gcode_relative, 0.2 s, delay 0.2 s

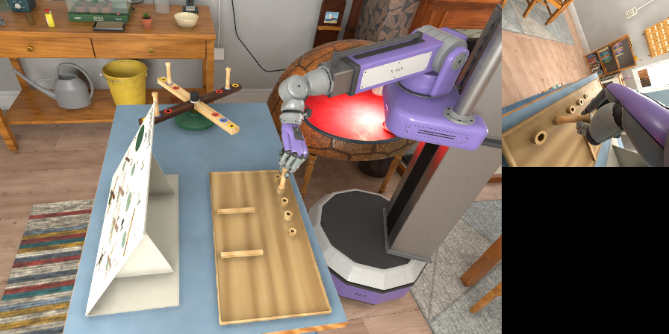R 452 457 91, 29 26 -92, -66 75 0, 0, tips 15 38 121, 16 62 122, 6 34 83, -8 30 75, -17 31 66. Camera 427 1177 730, 13 -73 -67, -97 -24 8

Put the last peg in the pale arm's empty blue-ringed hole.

G91 G1 X9.3 Y-8.0 Z20.6 A0.0 B0.0 C-3.1 S0.0
M100 (middle) -0.6 0.1 -2.0
M100 (ring) -0.1 -0.6 -2.1
M100 (little) 0.4 -0.6 -3.7
